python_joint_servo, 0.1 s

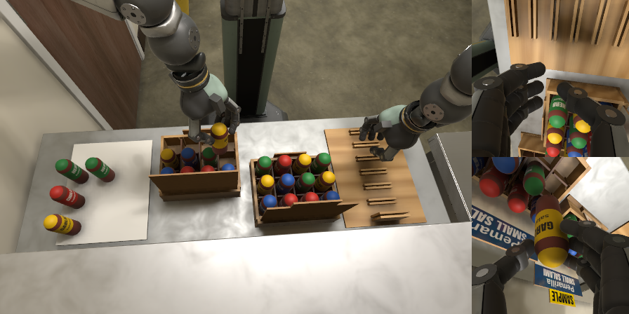R joints 84 50 -93 121 -70 -12 25, 476 -151 239, 17 23 -96, -69 72 5, 36, tips 0 -26 145, 23 20 146, 0 27 147, -23 20 146. L joints 95 36 -118 94 -69 9 -34, 500 230 172, -16 0 -99, 99 -2 -16, 15, tips 0 17 145, 23 -15 146, 0 -15 146, -23 -15 146. Torso joints 925. Base. Camera 767 -141 769, -39 4 -92, 8 100 1
right.servo_j([1.470, 0.876, -1.620, 2.118, -1.217, -0.205, 0.431])
right.gripper.move(0.036)
right.move_thumb(0.000, -0.026, 0.145)
right.move_index(0.023, 0.020, 0.146)
right.move_middle(0.000, 0.027, 0.147)
right.move_ring(-0.023, 0.020, 0.146)
left.servo_j([1.657, 0.629, -2.062, 1.647, -1.209, 0.165, -0.594])
left.gripper.move(0.015)
left.move_thumb(0.000, 0.017, 0.145)
left.move_index(0.023, -0.015, 0.146)
left.move_middle(0.000, -0.015, 0.146)
left.move_ring(-0.023, -0.015, 0.146)
torso.move(0.925)
base.move(0.000, 0.000, 0.000)

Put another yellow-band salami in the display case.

right.servo_j([1.397, 0.833, -1.649, 2.086, -1.161, -0.285, 0.414])
right.gripper.move(0.021)
right.move_thumb(0.000, -0.023, 0.144)
right.move_middle(0.000, 0.021, 0.146)
right.move_ring(-0.023, 0.021, 0.146)
left.move_middle(0.000, -0.016, 0.146)
